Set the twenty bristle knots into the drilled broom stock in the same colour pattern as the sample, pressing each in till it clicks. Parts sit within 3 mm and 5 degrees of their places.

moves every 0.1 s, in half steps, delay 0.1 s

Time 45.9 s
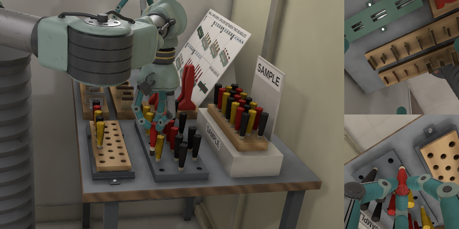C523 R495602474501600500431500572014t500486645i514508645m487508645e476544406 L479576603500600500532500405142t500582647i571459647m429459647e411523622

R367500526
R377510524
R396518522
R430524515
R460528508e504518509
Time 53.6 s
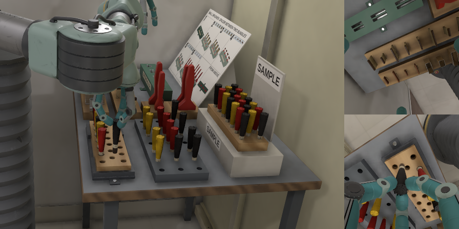C523 R475604472501600500431501573014t500484645i512507645m487508645e473547402 L479576603500600500532500405142t500582647i571459647m429459647e411523622

R473524499t500518491i479486486m521486486
R488516499
Rt500518490i479486485
Ri479487485m520486486
hold
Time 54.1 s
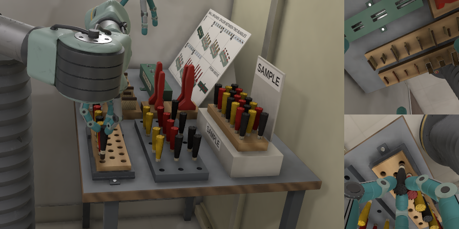C523 R472607472500600500431500573014t500484646i512507645m487508645e473549402 L479576603500600500532500405142t500582647i571459647m429459647e411523622

Rt500518490i480487486m519487487
hold
R500502500
R500508500
R499516498
R497522499
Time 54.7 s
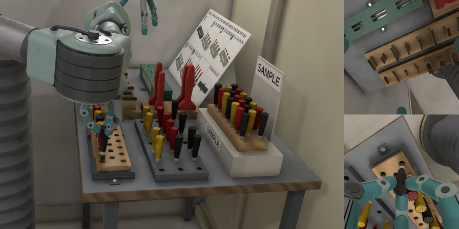C523 R472608472500600500431500573014t500484646i512507645m487508645e473550402 L479576603500600500532500405142t500582647i571459647m429459647e411523622

R497524499
R497526499e500510500
R498524501
R498520501
R497518499t500520489i477485484m522484485
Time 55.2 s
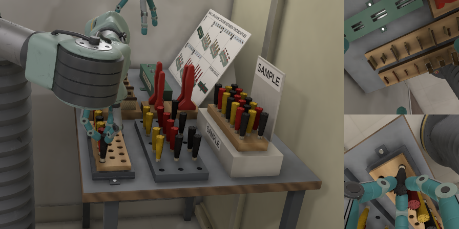C523 R472613472500600500431500573014t500484645i512507645m487508645e473552402 L479576603500600500532500405142t500582647i571459647m429459647e411523622

Rt500524486i474484480m526482481
Rt500527483i468482473m531482474
hold
Rm532481473
Rt500527482i468481471m532481472
R497508499t500515492i482489488m518489488
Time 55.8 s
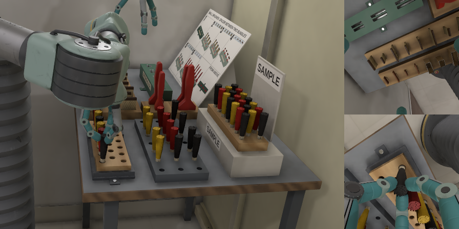C523 R472613472501600500431500573013t500484645i511507644m488508644e473552402 L479576603500600500532500405142t500582647i571459647m429459647e411523622

R497502499t500500501i499500500m501500500
R497496499t500499500i501501500m499501500
R497496499t500498500i501501500m499501500
R497484499
R497466499
R504450514
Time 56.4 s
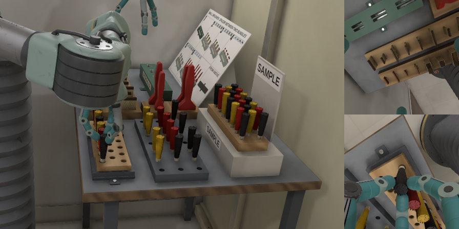C523 R472611472500600500431500573019t500481645i514509645m485510645e473551402 L479576603500600500532500405142t500582647i571459647m429459647e411523622

R517442536i499499499
R532452564i502501500m499500500
R546468585t500498501i504501501m497501501
R554482598
R557492604t500498501i503501501m497501501
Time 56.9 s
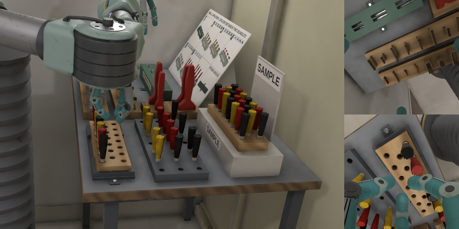C523 R478603482500600500431500572021t500481645i516509645m484510645e478547410 L479576603500600500532500405142t500582647i571459647m429459647e411523622

R557496604t500498501i502501501m498501501
R555498605
R557504604
R556514602
R547532586
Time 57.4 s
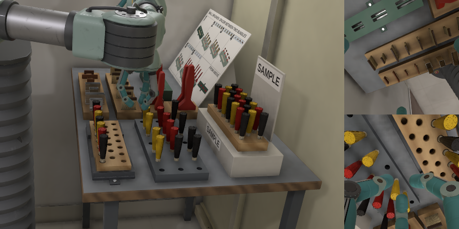C523 R492604507499600499431500573026t500479647i518510646m482511646e485546437 L479576603500600500532500405142t500582647i571459647m429459647e411523622

R533552562
R518558534
R509552514
R501534502
hold
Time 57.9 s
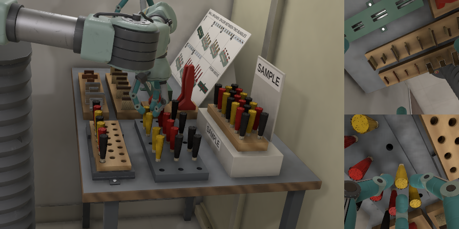C523 R496614516500600500431500573026t500479647i518510646m482511646e485552446 L479576603500600500532500405142t500582647i571459647m429459647e411523622

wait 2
R499498498
hold
R499498498t500504500i497498500m503498500
Rt500505500i496498500
Rt500505500i496498500m504497500
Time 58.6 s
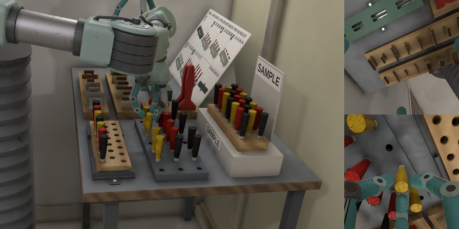C523 R496615516500600500431500573025t500479647i518510646m482511646e485553446 L479576603500600500532500405142t500582647i571459647m429459647e411523622

Rt500504500i496498500m504497500
Rt500509496i489493494m510494495
Rt500515492i482488488m517490489
R497494499t500516491i479487486m519489487
R497478499t500514493i483489489m516491490
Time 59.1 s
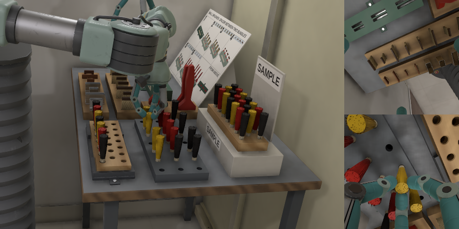C523 R496615516500600500431500573015t500484646i514509646m487507646e485553446 L479576603500600500532500405142t500582647i571459647m429459647e411523622

R495458498t500513493m515492491
R485436496
R469424495
R438436500
R411456508
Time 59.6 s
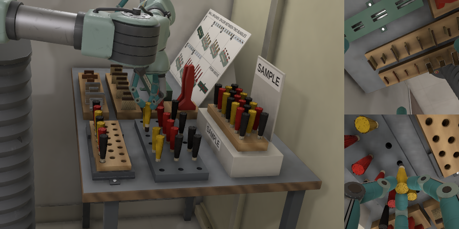C523 R493605516500600500431500573015t500485646i514509646m487507645e485546445 L479576603500600500532500405142t500582647i571459647m429459647e411523622

R391480517i483488489
R387496523
R396510517i483488488m516492490
R412518505t500514492
R442524498i483488488
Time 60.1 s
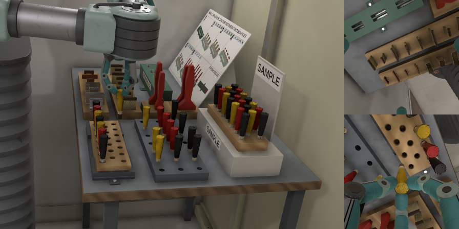C523 R474602519501600500431501573015t500484646i514508646m487507645e485547450 L479576604500600500532500405142t500582647i571459647m429459647e411523622

R469526495t500515492i482487488
R487520495t500516491i480486486m518491489
Rt500517491i478485485m519490488
hold
R499498498
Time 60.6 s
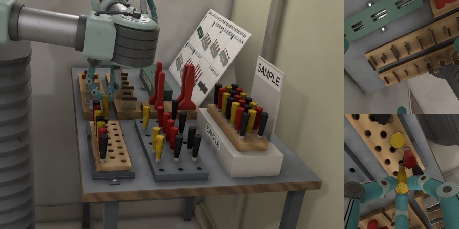C523 R466607519500600500431500573014t500485646i514508646m488507645e485551452 L479576603500600500532500405142t500582647i571459647m429459647e411523622

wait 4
R500498496
hold
hold
hold
R498504496
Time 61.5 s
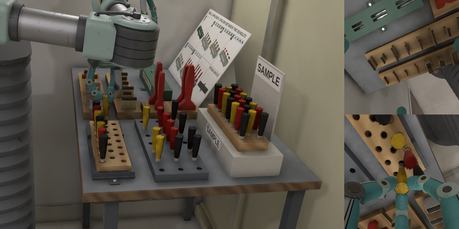C523 R467607519500600500431500573014t500485646i514508646m488507645e485551451 L479576603500600500532500405142t500582647i571459647m429459647e411523622

R498510496
R498516496
R498520496
R498524496
R499526498
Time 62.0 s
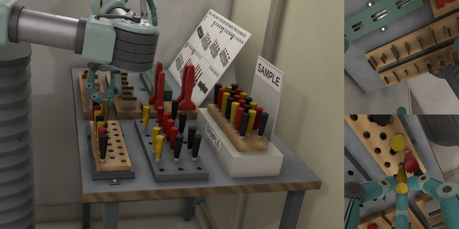C523 R467610518500600500431500573014t500485646i514508646m488507645e485553451 L479576604500600500532500405142t500582647i571459647m429459647e411523622

R499524498
R499520498
Rt500519489i477484483m519489487
R498516496t500522487i474483480m523487484
Rt500524485i470481476m526485481
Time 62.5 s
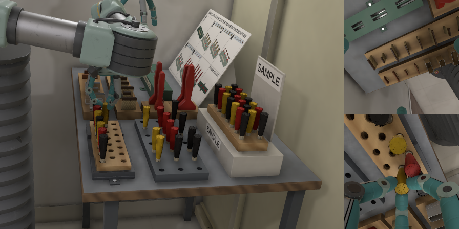C523 R467613518500600500431500573014t500485645i514507645m488507644e484555451 L479576603500600500532500405142t500582647i571459647m429459647e411523622

Rt500527483i467482473m530483475
Rt500527482i466481472m531482473
Rt500527482i466481471
R497508497t500515492i481489488m517490488
R497502497t500500501i500499500m500500501
R497498497t500498500i501500500m499501500
R497496497t500497500i502501500m498501500
R497484497
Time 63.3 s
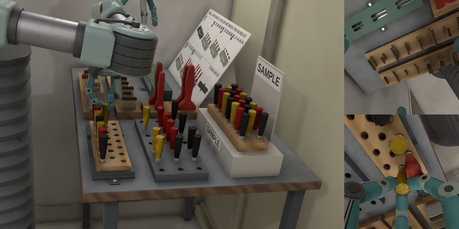C523 R467613519500600500431500573017t500483646i515508645m487508645e484555451 L479576604500600500532500405142t500582647i571459647m429459647e411523622

R497464497
R513446505
R540438519t500501500
R569448534t500499501i501501501m498501501
R592462546t500498501m497502502
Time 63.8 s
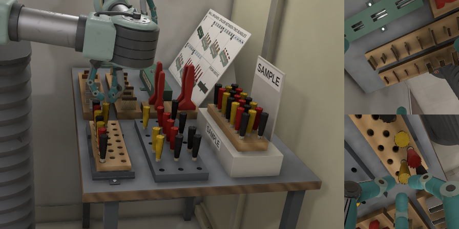C523 R471605520500600500431500573020t500482645i516509645m486508644e485548452 L479576603500600500532500405142t500582647i571459647m429459647e411523622

R604476553t500497501i502501501
R610484557m497501501
R612490556
R612494556
R611504554t500499500
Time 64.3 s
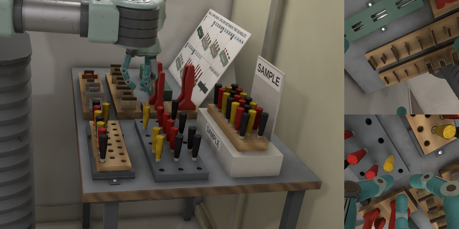C523 R491601531499600499431500573025t500479646i518510646m482510646e484543461 L479576604500600500532500405142t500582647i571459647m429459647e411523622

R603520551
R588538543
R564558530
R539566517
R519560507
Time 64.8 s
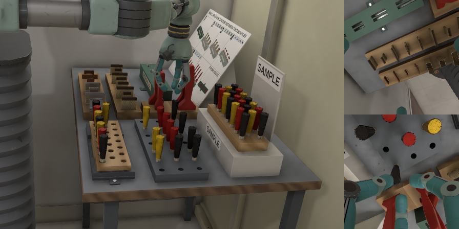C523 R512606542499600500431500573026t500479646i518510646m482510646e479544479 L479576604500600500532500405142t500582647i571459647m429459647e411523622

R504544500
hold
hold
hold
hold
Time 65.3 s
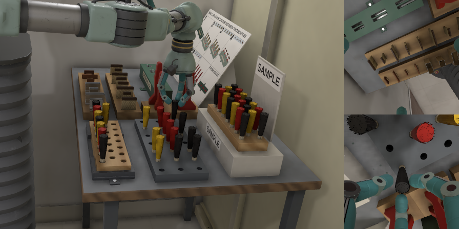C523 R514615543500600500431500573026t500479646i518510646m482510646e478550482 L479576603500600500532500405142t500582647i571459647m429459647e411523622

hold
hold
R496498495
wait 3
Rt500502500i499500500m502499500
Rt500504500i497498500m504498500
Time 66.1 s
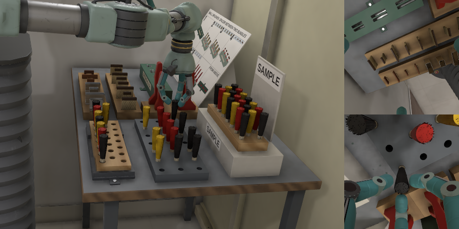C523 R514615543500600500431500572026t500479646i518510646m482510646e478550482 L479576604500600500532500405142t500582647i571459647m429459647e411523622

hold
Rt500504500i496498500m504498500
Rt500504500i496498500m503498500
Rt500509496i489494494m511494494
Rt500520488i475485482m525486481
Rt500526483i468481473m532482473
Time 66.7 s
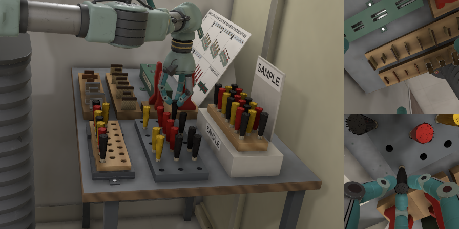C523 R514615543500600500431500573017t500484646i515509647m486508647e478550482 L479576604500600500532500405142t500582647i571459647m429459647e411523622

R497496497t500523486i471483477m529483477
R497478497t500523485i470482475m530483476
R497456497t500524485i469482475
R493424494i469482474
R483404492i468481474m531483475
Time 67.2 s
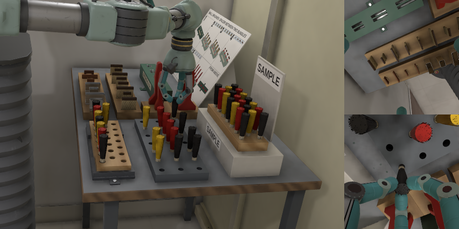C523 R514613543500600500431500573014t500486645i514508645m487507645e478548482 L479576604500600500532500405142t500582647i571459647m429459647e411523622

R462392485
R439396473
R416414453i469481474m531484475
R403440433
R401466414e522500395
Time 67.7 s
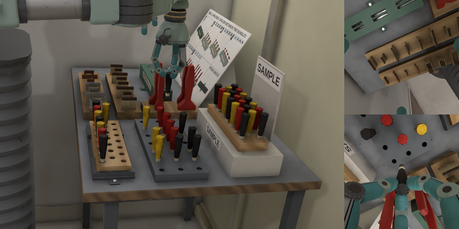C523 R504591538501600500431500573014t500486645i514508645m487507645e482534468 L479576604500600500532500405142t500582647i571459647m429459647e411523622

R404486401e518514392
R406502396
R405512399
R400530412
R397548429
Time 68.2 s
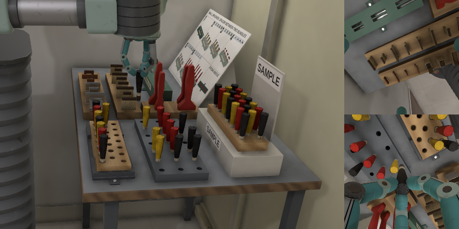C523 R483590518501600500431501573014t500486645i514508645m488507645e485538447 L479576603500600500532500405142t500582647i571459647m429459647e411523622

R411566451
R436576470
R463570486
R481556493
R494534496
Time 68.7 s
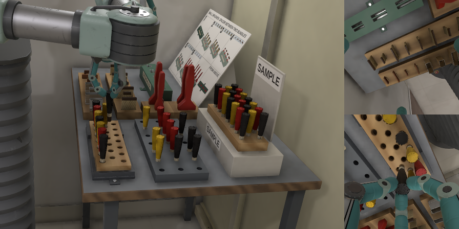C523 R469603510500600500431500573014t500486645i514508645m488507645e485548442 L479576603500600500532500405142t500582647i571459647m429459647e411523622

R497516497
hold
hold
Ri469481473m531485476
hold
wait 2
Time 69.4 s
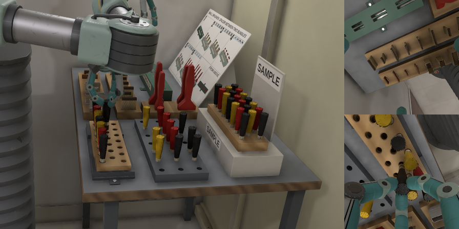C523 R469607510500600500431500573014t500486645i514508645m488507645e485551442 L479576603500600500532500405142t500582647i571459647m429459647e411523622

R500498500
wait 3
R499502498
R498508496
R498516496
R498522496
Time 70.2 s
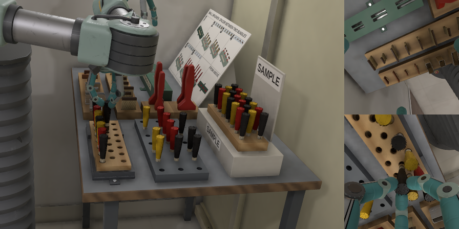C523 R469608510500600500431500573014t500486645i514508645m488507645e485551442 L479576603500600500532500405142t500582647i571459647m429459647e411523622

R497524497
R497526497
R497524499
R499520498
R499516498t500524484i468481473m532485475
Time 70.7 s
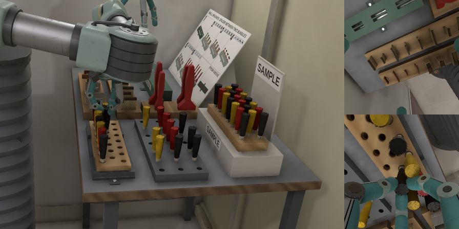C523 R469613510500600500431500573014t500486645i514508645m488507645e484555442 L479576603500600500532500405142t500582647i571459647m429459647e411523622

R499516498
Rt500526482i466481471m533481471
Rt500527482i465480470m534480470
Rt500527481i465480469m534480469
hold
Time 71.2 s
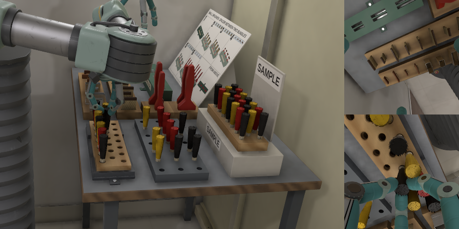C523 R469613510500600500431500573013t500486644i514508644m488506644e484555442 L479576603500600500532500405142t500582647i571459647m429459647e411523622

R497508497t500515492i480488487m520489487
R497502497t500500501i499500500m501500500
R497498497t500499500i501501500m499501500
R497496497t500499500i501501500m499501500
R497484497
R497466497
R512450501t500500499
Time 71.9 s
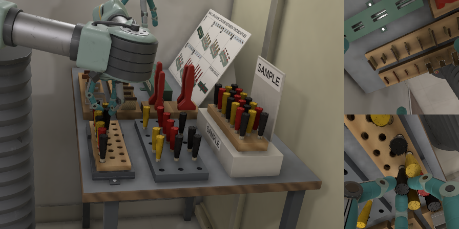C523 R469612510500600500431500573019t500483645i516509645m485508645e485554442 L479576603500600500532500405142t500582647i571459647m429459647e411523622

R538442507
R570452514t500499500i500500501m499501500
R595468520t500497502i502501501m497502501
R609482522t500496502
R614492522i502501501m497502502
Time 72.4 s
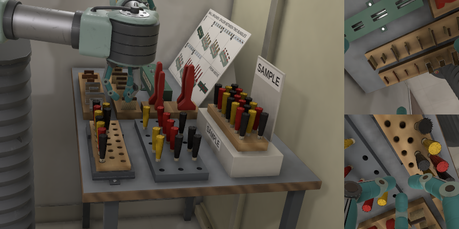C523 R483603513500600500431500573022t500481646i517510646m484509645e485546443 L479576603500600500532500405142t500582647i571459647m429459647e411523622

R616502521t500498501
R614514522
R596534517
R569552512
R538558507
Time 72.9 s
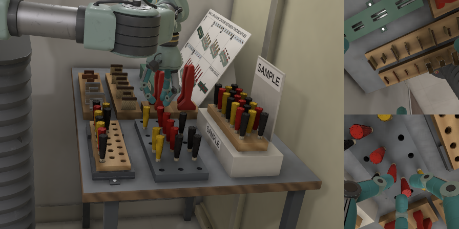C523 R506608518499600500431500573026t500479647i518510647m482510647e485546450 L479576604500600500532500405142t500582647i571459647m429459647e411523622

R516552501
R504536498
R499518498
hold
hold
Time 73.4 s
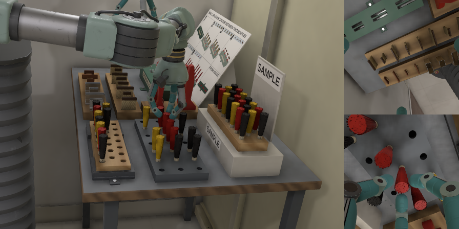C523 R508615518500600500431500573026t500479647i518510647m482510647e485551452 L479576603500600500532500405142t500582647i571459647m429459647e411523622

hold
Rt500504500i496498500m504498500
Rt500505500m505497500
Rt500505500i495497500
Rt500506497i492495496m508495496
Rt500514492i481489488m518489488
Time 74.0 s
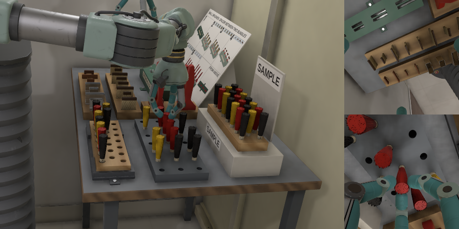C523 R508615518500600500431500573018t500483647i515509647m486508647e485551452 L479576603500600500532500405142t500582647i571459647m429459647e411523622

Rt500520488i475485482m524486482
R498494496t500517491i478487486m521488486
R498478496t500514493i482489488m518491489
R497458497t500515492i481488487m519490488
R486436493
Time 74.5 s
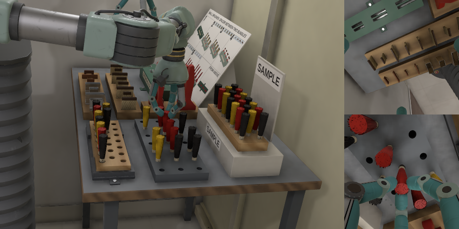C523 R508613518500600500431500573015t500485646i513508646m487507645e485549451 L479576603500600500532500405142t500582647i571459647m429459647e411523622

R469424486t500516492i480487487
R442434474
R416454462
R399478454t500517491i479486486m521489487
R393492450t500519489i476485483m523488484
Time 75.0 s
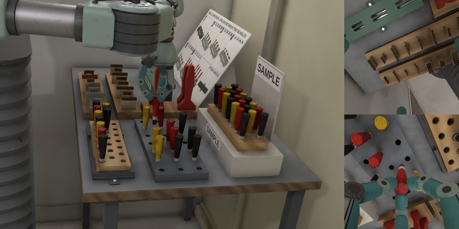C523 R498602514501600500431500573014t500485646i513508646m487507645e485543446 L479576604500600500532500405142t500582647i571459647m429459647e411523622

R391502449t500522488i474483480m526486482
R391506451t500522487i473483479m527486481
R400512456
R417518464m526486481
R444524475
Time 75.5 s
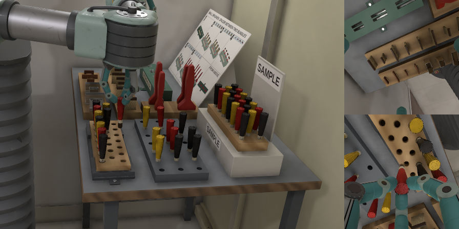C523 R476603504501600500431500573014t500485645i513508646m488507645e485546435 L479576603500600500532500405142t500582647i571459647m429459647e411523622

R469526486t500517491i479486485m520490487
R489520494t500515492i481487487m518491489
hold
hold
hold
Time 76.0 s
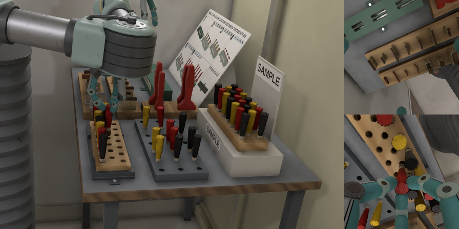C523 R471607502500600500431500573014t500485645i514508646m488507645e484550433 L479576603500600500532500405142t500582647i571459647m429459647e411523622

hold
R497504497
R497510497
R497516497
R497520499i480486486
R499524498
R499526498
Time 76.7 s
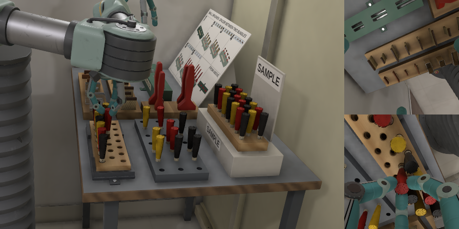C523 R470610502500600500431500573014t500485645i514508646m488507645e484552433 L479576603500600500532500405142t500582647i571459647m429459647e411523622

R499524498
R497520499
Rt500519490i477485484m521489487
R497516497t500522487i474483480m525487483
R498516496t500524485i470483477m529484477
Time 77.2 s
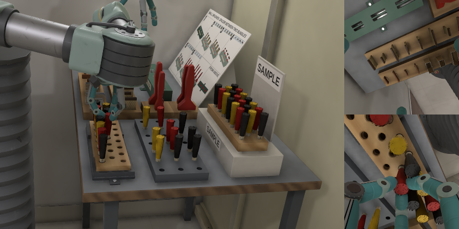C523 R471613502500600500431500573014t500484645i514507645m488507645e484554433 L479576603500600500532500405142t500582647i571459647m429459647e411523622

hold
Rt500525485i469483476m529483476
Rt500525484i468482474m530482475
R497508497t500514493i482490489m517490489
R497502497t500499500i500499500m501500500
R497498497t500498500i501500500m499501500
R497496497t500498500i502501500m498501500
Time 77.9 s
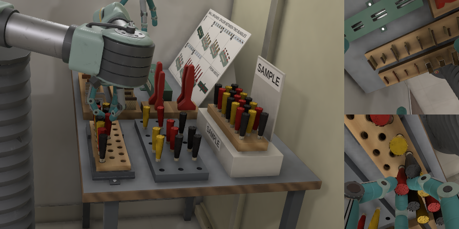C523 R471613502500600500431500572015t500484645i514508645m488507645e484554433 L479576603500600500532500405142t500582647i571459647m429459647e411523622

R497484497
R497466497
R513448499
R539442504
R570452509t500499500i501501500m498501500
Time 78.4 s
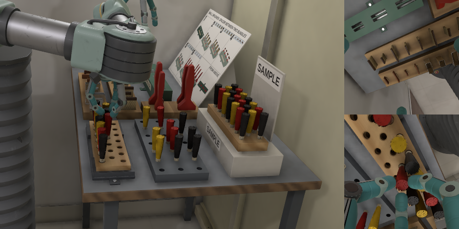C523 R471609502500600500431500573019t500482645i516509645m485508645e484551433 L479576603500600500532500405142t500582647i571459647m429459647e411523622

R596468513t500498501i502501501m497502501
R612484514t500497501
R619494513i502501501
R617502514t500498501m499501501
R614514513m499501501
